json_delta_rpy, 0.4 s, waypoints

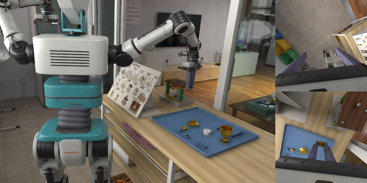R 197 -655 163, 0 0 -100, 59 -80 0, 24. L 476 223 382, 0 0 -100, 0 -100 0, 128. Base. Camera -1092 -178 567, 94 -12 -32, -11 -99 5

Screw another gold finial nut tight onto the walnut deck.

{"right": {"position": {"x": 74.0, "y": 0.7, "z": 12.4}, "rotation": {"roll": -0.3, "pitch": 0.0, "yaw": 16.9}, "grip": 0.13}, "left": {"position": {"x": 0.1, "y": 0.2, "z": -0.1}}}
